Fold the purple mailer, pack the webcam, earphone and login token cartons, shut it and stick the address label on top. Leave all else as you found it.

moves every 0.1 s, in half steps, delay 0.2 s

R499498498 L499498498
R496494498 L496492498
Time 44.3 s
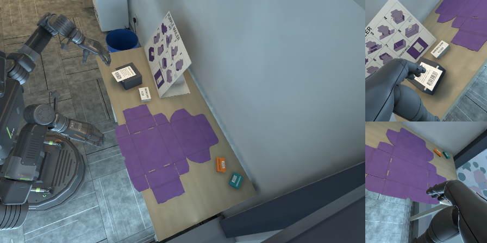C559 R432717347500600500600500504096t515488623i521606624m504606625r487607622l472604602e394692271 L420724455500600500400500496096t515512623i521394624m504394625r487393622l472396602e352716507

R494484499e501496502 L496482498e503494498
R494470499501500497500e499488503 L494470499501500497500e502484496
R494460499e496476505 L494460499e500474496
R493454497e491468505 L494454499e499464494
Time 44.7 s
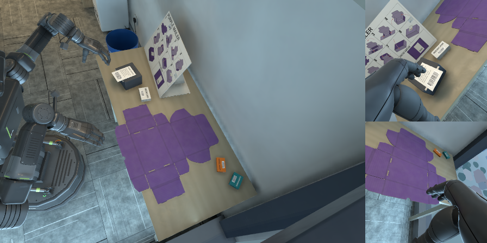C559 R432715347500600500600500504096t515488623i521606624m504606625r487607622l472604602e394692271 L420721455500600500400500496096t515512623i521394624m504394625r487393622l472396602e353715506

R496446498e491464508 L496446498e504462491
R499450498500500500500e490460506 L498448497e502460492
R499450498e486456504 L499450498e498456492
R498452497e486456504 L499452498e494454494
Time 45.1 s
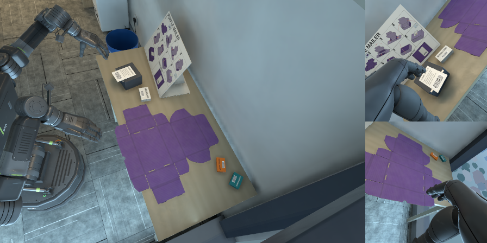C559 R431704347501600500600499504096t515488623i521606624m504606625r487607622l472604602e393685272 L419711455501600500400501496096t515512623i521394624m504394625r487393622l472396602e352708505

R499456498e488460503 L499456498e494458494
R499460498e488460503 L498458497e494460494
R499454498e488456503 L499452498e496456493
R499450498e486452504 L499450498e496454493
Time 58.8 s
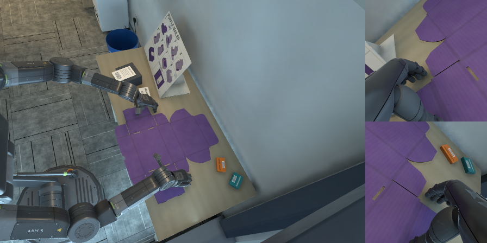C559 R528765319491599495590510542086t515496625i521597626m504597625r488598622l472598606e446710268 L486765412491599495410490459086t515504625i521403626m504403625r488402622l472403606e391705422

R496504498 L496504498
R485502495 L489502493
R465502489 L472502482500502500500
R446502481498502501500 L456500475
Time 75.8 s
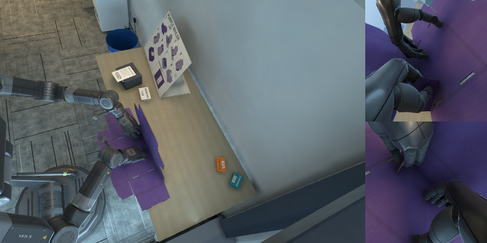C559 R475765345498600499579502561074t515503624i521591625m504592625r488592622l472593608e426731261 L473763379538591513453507588000t520448618i516439625m504443624r488449620l476446609e373730409

R413478474518506472500t500505500i500499500m500499500r500494500
R409482478520506471500t501516498i500493499m500496499r500496500l500497500
R407494489518508472500t500502500i500498500m500496500l500498500
R408508500517510473500t501509499i500493500m500494500
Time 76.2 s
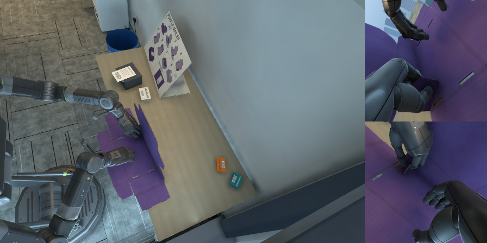C559 R462759341514599509580484557055t515513624i521582625m504584625r488582622l472584609e417735252 L474763379538591513453507588000t520448618i516439625m504443624r488449620l476446609e372730409

R420526504520510471500t500494501i500502501m500498501e399528473 L499544506
R440540506522510468500i500502500e402518471
R463556504524506462500e411510473
R481560507522502463500e427504484
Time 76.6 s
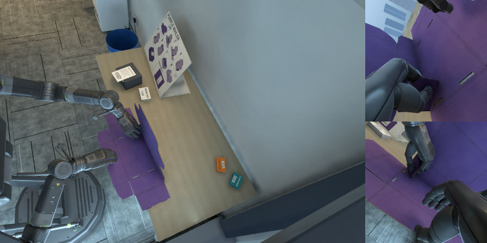C559 R445761341535592520578460548045t515518624i521578626m504579626r488580622l472582609e397742244 L474763379539591513453507588000t520448618i516439625m504443624r488449620l476446609e373730409

R518544517513500475500e475504506
R547514527
R547478523
R527452514 L499546506
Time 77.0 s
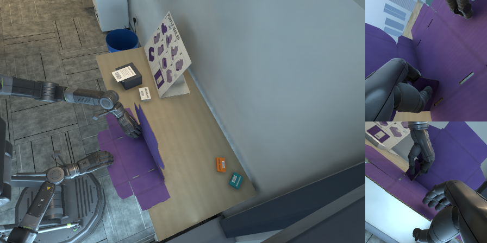C559 R444770344554579530568438540050t515514625i521579625m504579626r488580622l472582609e384744242 L474763379538591513453507588000t520448618i516439625m504443624r488449620l476446609e373730409

R517440508
R522438510498500504500i500497500m500497500r500498500l500497500
R533446515495500508500t500508499m500498499r500494500l500494500
R539458521492500514500t501519498i500493500m500496499e550494528
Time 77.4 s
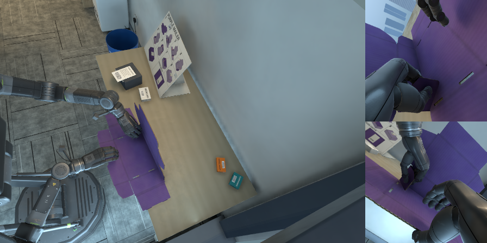C559 R449761347554579530568439540054t515510625i521579625m504579626r488580622l472582609e389744245 L474764379539591513453507588000t520448618i516439625m504443624r488449620l476446609e373730409

R541472521492500514500t502530494i500488498m500494498e552492531
R541482521492500514500t503532493i500488497m500493498
R544494522492500514500t503530491i500489497m500494498
R542498523493500511500t502516496i500497500m500498500
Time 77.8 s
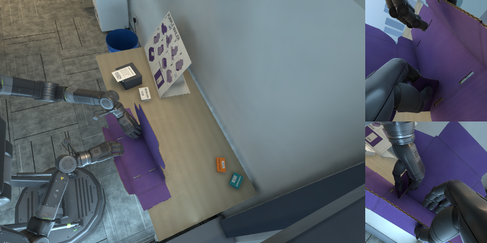C559 R456754350547585526573447543033t515523623i521569624m504573624r488574622l472576609e398743251 L474764379539591513453507588000t520448618i516439625m504443624r488449620l476446609e373730409

R544506522493500511500t501511497i500495500m500494500r500496500l500496500
R542516519492500514500t500502501i500498501m500495501r500491500l500491500
R541526517492500514500t500496502i500501501m500497501r500491500l500490500
R537530515491500512500t499491503i500505502m500501501r500494500
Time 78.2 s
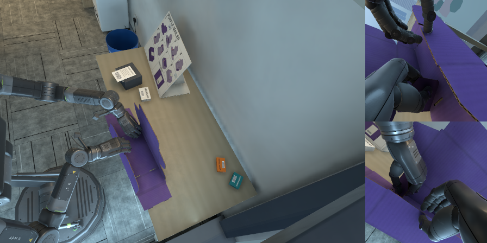C559 R463753353540589522577454545012t516539620i521562623m504569623r488573622l472575609e406741257 L474764379539591513453507588000t520448618i516438625m504443624r488449620l476446609e373730409

R528530511494500509500i500505501
R519524507497502507500t499498501i500499500m500498500r500501500l500502500
R511520503t500502500m500497500r500502500
R509520499497500502500t501504500i500496500m500497500
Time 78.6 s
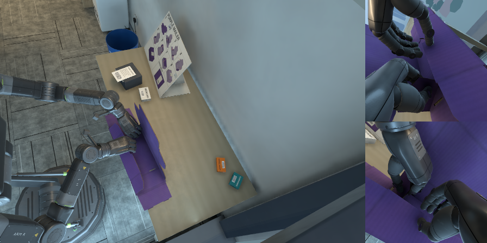C559 R469757357532593518580463547018t515533622i521565625m504566624r488564622l472566609e411739263 L474764379539591513453507588000t520448618i516438625m504443624r488449620l476446609e373730409

Rt501504500i500497500m500498500
Rt500493503i500504501m500502501 L496546505
Rt500492503
Rt500491503i500504501
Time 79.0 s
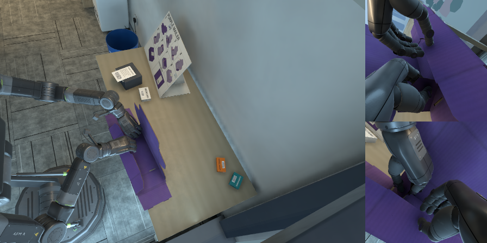C559 R469757356531594517581465548013t515534622i521561624m504563625r488566622l472568609e412739263 L474764379539591513453507588000t519448618i516438625m504443624r488449620l476446609e373730409

Rt500491503
R500516496502502496500t500487502i500503500m500503500r500503500l500503500
R487502490508500490500t500487502
R473486483511498484500t501488501i500505500m500505500r500505500l500505500e470512460
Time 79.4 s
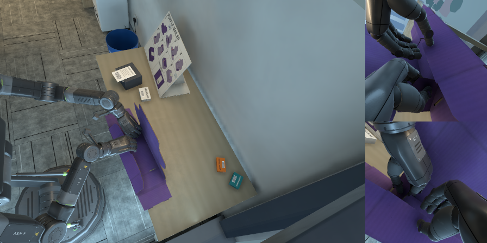C559 R469757357531593517580464548021t515530624i521566626m504566625r488566622l472568609e412739264 L474764379539591513453507588000t520448618i516438625m504443624r488449620l476446609e373730409

R464480480511498484500t501492500e468512459
R461486479509500485500t501493500i500504500m500504500r500504500l500504500e460512461
R460494480509500485500t500495499i500504500m500504500r500504500l500504500e455512464
R469492479t500502499i500501500m500501500r500500499l500501500
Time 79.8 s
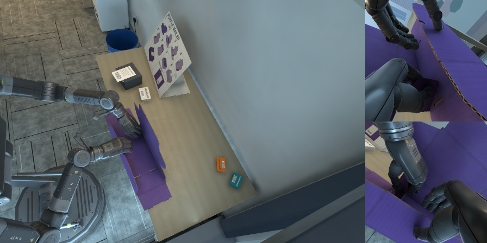C559 R464754354539589523577455546039t515517625i521570626m504570625r488571622l472573609e407741257 L474764379539591513453507588000t520448618i516438625m504443624r488449620l476446609e373730409

R487482480500500500500t500507499i500499500m500499500r500499500
R505472478495500508500t500508500i500496500m500496500r500496500l500496500
R510470478495500510500t500502500
R508468479495500510500t500509499i500496499m500498499r500495500l501494500
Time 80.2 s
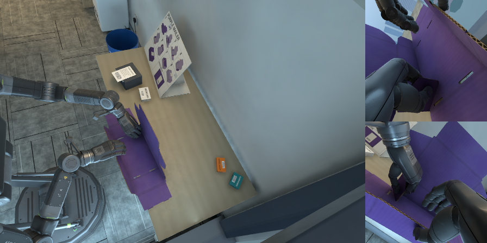C559 R458751350545585526573448544042t515516624i521573626m504573625r488573621l472575609e401742252 L474764379539591513453507588000t520448618i516438625m504443624r488449620l476446609e373730409

R508468479494500509500t501523494i500488497m500494498l501496500
R529478471494500509500t503535488i499482495m500491497
R566490455494498509500t499497501i500502501m500500501
R593500441495494508500t499490504i500506502m500502501e557460439
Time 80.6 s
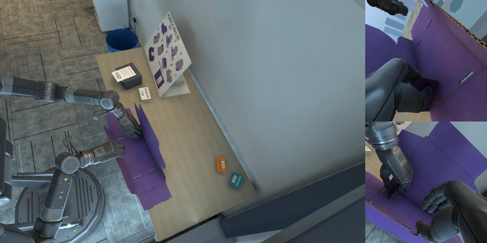C559 R459744344538590523577455546016t516533622i521562624m504566624r488567622l473569609e406741250 L474764379539591513453507588000t520448618i516438625m504443624r488449620l476446609e373730409

R600502438495494508500t498484506i501509503m500503502e558452434
R582502450497496507500
R542500477
hold
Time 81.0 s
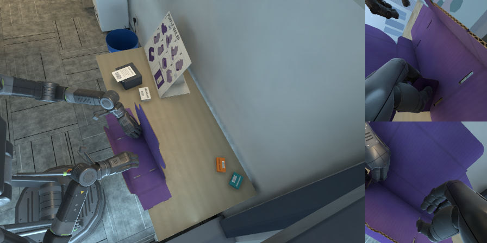C559 R474743333533592520578461550021t515530623i521565625m504567625r488567622l473569609e416733240 L474764379539591513453507588000t519448618i516439625m504443624r488449620l476446609e373730409

hold
hold
L493546504
hold
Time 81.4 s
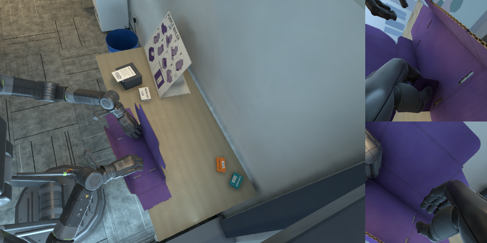C559 R479743330532593521578462550024t515527624i521566626m504566625r488567622l473569609e419731237 L474764379539591513453507588000t519448618i516438625m504443624r488449620l476446609e373730409

R505504504
R504506507
hold
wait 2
R504502502e491508505
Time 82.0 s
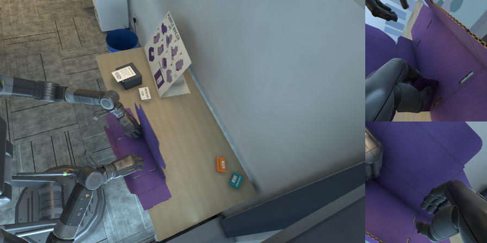C559 R479744330532593521578462550024t515527624i521566626m504566625r488567622l473569609e418731237 L474764379539591513453507588000t519448618i516438625m504443624r488449620l476446609e373730409

Re470526523
Re450540540
Re442544550
Re440540558
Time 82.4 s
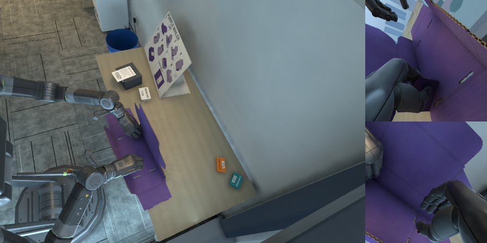C559 R479744330532593521578462550024t515527624i521566626m504566625r488567622l473569609e416733239 L474764379539591513453507588000t519448618i516438625m504443624r488449620l475446609e373730409

Re440534563
Re439530568
Re441524572
Re449516566
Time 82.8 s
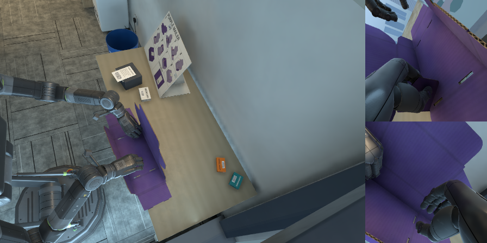C559 R479744330532593521578462550024t515527624i521566626m504566625r488567622l473569609e404742251 L474764379539591513453507588000t519448618i516438625m504443624r488449620l475446609e373730409

hold
hold
R506502501
hold
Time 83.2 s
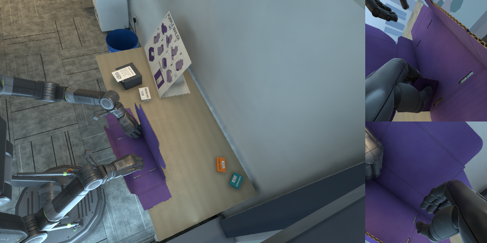C559 R479744330532593520578462550024t515527624i521566626m504566625r488567622l473569609e394745263 L474764379539591513453507588000t519448618i516438625m504443624r488449620l475446609e373730409

hold
R543498478498496504500e551484457
R583500451497494507500e590468426
R605512433499502506500e580468435
R597530436501510506500e545480466
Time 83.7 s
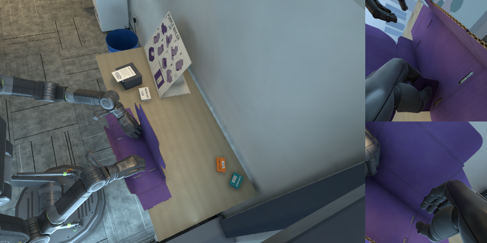C559 R481744329531593520577463551024t515527624i521566626m504566625r488567622l473569609e398744260 L474764379539591513453508588000t519448618i516438626m504443624r488449620l475446609e373730409

R589542443503516505500
R588550453504518502500
R590560482504514502500
R586560513
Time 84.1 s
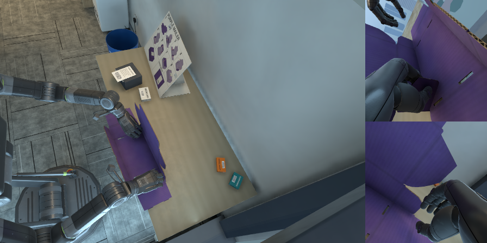C559 R501749316528594519581466547024t515527624i521566626m504566625r488567622l473569609e410739251 L474764379539591513453507588000t519448618i516438625m504443624r488449620l475446609e373730409

R555538520503502501500
R522516512
hold
R500500504
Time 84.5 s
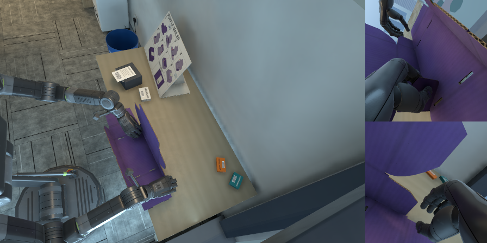C559 R517760314527594520585466541024t515527624i521566626m504566625r488567622l473569609e418736256 L474764379539591513453507588000t519448618i516438625m504443624r488449620l475446609e373730409

hold
hold
R500504519512498509500
R497506533526498515500
R485504533525500513500
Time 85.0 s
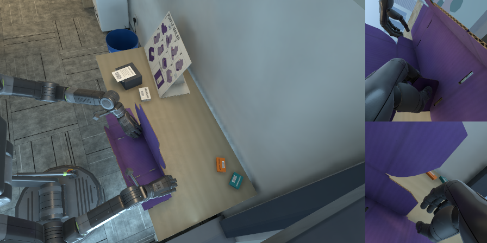C559 R517759315528594520585466541024t515527624i521566626m504566625r488567622l473569609e417736256 L474764379539591513453507588000t519448618i516438625m504443624r488449620l475446609e373730409

R470504521514500508500
R460502504
R453502492497498499500
R449502494490494495500
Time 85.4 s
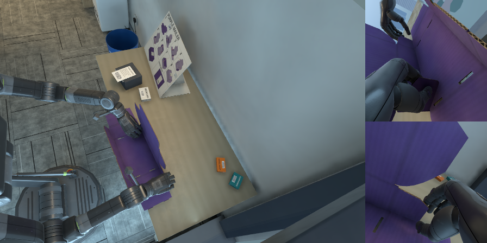C559 R513760321521592534587467537024t515527624i521566626m504566625r488567622l473569609e416737257 L474764379539591513453507588000t519448618i516438625m504443624r488449620l475446609e373730409

R451502504486488492500i499498499 L493544504
R466502509487488494500 L494530506
R481502512491490496500 L495516508
R485502514493490497500i500497499 L495512508
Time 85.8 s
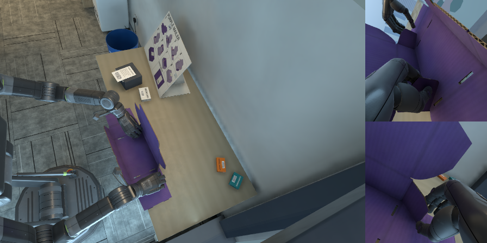C559 R502760319522593530584466542025t515527624i521568626m504566625r488567622l473569609e408740253 L474764379539591513453507588000t519448618i516438625m504443624r488449620l475446609e373730409

R481502519493488497500
R481500523492486495500 L496514505
R484500524492488495500i501498500 L497516502
R490500518495492496500 L496532500
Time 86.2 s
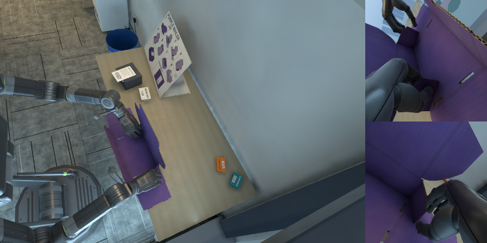C559 R498760322523594526580466550024t515527624i520566625m504566625r488567622l473569609e407740251 L474763379536592514453506588000t520448618i516439626m504443624r488449620l476446609e373730409

Ri501501501 L494546499
L493548500
Ri502501501
hold
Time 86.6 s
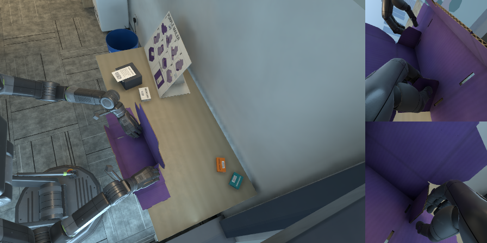C559 R496760324525594524576466555023t515527624i520565625m504566625r488567622l473569609e408740251 L474764379538591514453507588000t520448618i516439625m504444624r488449620l476446609e373730409

hold
L492546502
Ri502501500 L489546505
hold
L489546505
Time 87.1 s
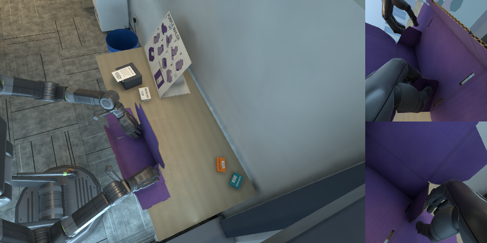C559 R496760324525594524576466555024t515527624i521566626m504566625r488567622l473569609e408740251 L474764379539591513453507588000t519448618i516439625m504444624r488449620l476446609e372730409

hold
Ri501501500
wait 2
R504484502t500497500i501505500m500503500r500503500l500503500
R509462495
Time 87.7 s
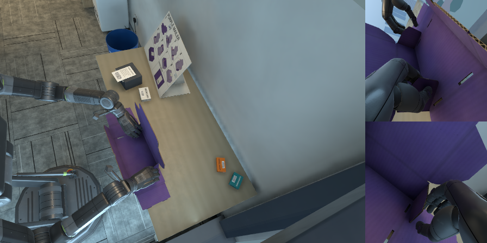C559 R496760324525594524576466555024t515527624i521566625m504566625r488567622l473569609e408740251 L474764379539591513453507588000t519448618i516439625m504443624r488449620l475445609e372730409

R510440494500498500500t500494500i501509500m500505500r500505500l500506500
R502436496498500501500t500498500i500503500m500502500r500502500l500502500
R476452503497506502500t500495500i499504500m500505500r500505500l500505500
R446472507495512503500t500497500i499500500m500503500r500503500l500503500 L490546504
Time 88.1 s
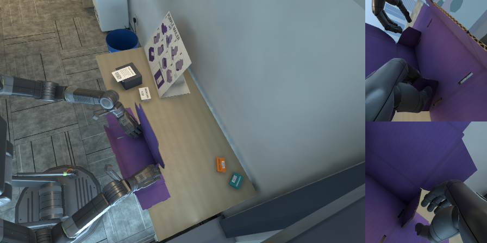C559 R497751323524594525576466556034t515523624i522573625m504571625r488571622l473573609e410739250 L474764379539591513453507588000t519448618i516438625m504443624r488449620l475445609e372730409

R430486508493514504500t500494500i499504500m500506500r500506500l500506500
R427486507492516502500t500498500i500501500m500502500r500502500l500502500
R429486506492516502500t500494500i500506500m500505500r500505500l500505500e466512509
R431490507493516504500t500498500i500502500m500502500r500502500l500502500e474508500
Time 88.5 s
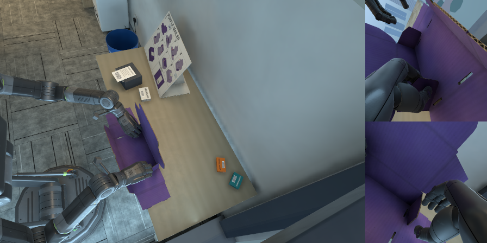C559 R485745323524595519581469551042t515518624i521575625m504576625r488576622l473578609e406741252 L474764379539591513453507588000t519448618i516438625m504443624r488449620l475445609e372730409

R449504501496510500500t500493500i500506500m500506500r500506500l500505500
R470516497500504496500t500498500i500501500m500502500r500502500l500502500
R486526497503500493500t500493500i500506500m500506500r500506500l500503500
R496528498505500492500t501498500i500502500m500502500r500502500
